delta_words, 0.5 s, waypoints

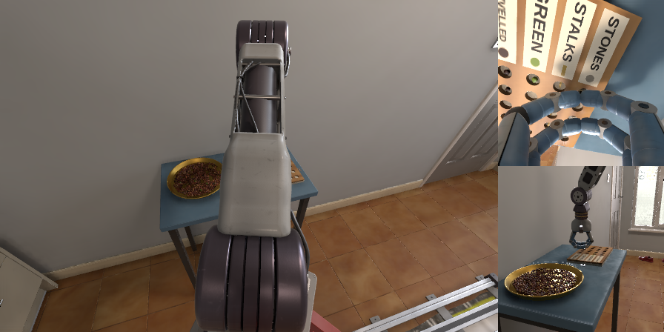R 80 663 772, 16 98 12, -59 -1 81, 0, tips 18 -7 131, 18 7 131, -18 5 131, -18 -6 131. Head -69 42. Camera 707, 0 66 75, 100 0 0

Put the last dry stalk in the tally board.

R right 112 down 14 away 3 cw 16t500504498i500494496m500494496r500506496 E503500
